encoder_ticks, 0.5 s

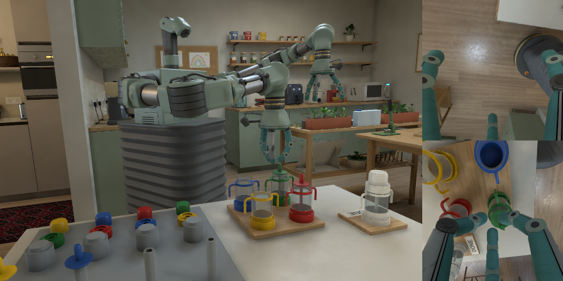R joints 85 21 -78 94 -138 124 106, 507 -67 169, 0 0 -100, -22 98 0, 20, tips 0 -18 147, 15 9 147, -16 9 146. L joints 118 47 -100 81 -119 129 -102, 526 341 336, 0 0 -100, 0 -100 0, 142, tips 0 82 147, 71 -41 147, -71 -41 147. Torso joints 322. Base. Camera 858 -842 373, -60 78 -17, 80 60 -4
3014,2289,1157,3122,481,3464,3258,20,0,-18,147,15,9,147,-16,9,146,3386,2587,905,2972,690,3512,886,142,0,82,147,71,-41,147,-71,-41,147,322,0,0,2048

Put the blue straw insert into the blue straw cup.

3012,2507,1187,3251,499,3490,3291,20,0,-18,147,15,8,146,-16,9,146,3384,2588,906,2973,690,3510,887,142,0,82,147,71,-41,147,-71,-41,147,323,0,0,2048
